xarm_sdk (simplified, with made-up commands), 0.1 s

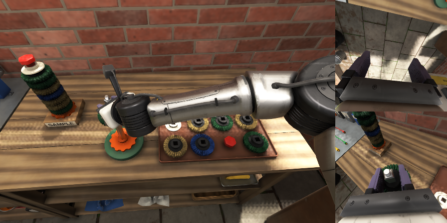R 575 146 215, 64 59 -50, 68 -74 0, 37. L 330 400 346, 0 0 -100, 0 -100 0, 94. Camera 237 -5 581, 64 -4 -77, -6 -100 0
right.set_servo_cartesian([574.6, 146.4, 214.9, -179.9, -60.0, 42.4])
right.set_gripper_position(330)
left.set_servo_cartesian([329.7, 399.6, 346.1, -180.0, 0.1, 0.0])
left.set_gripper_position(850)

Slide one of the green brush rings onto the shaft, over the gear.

right.set_servo_cartesian([574.5, 146.4, 167.9, -179.9, -60.0, 42.4])
right.set_gripper_position(0)
left.set_servo_cartesian([329.8, 399.7, 346.2, -180.0, 0.1, 0.0])
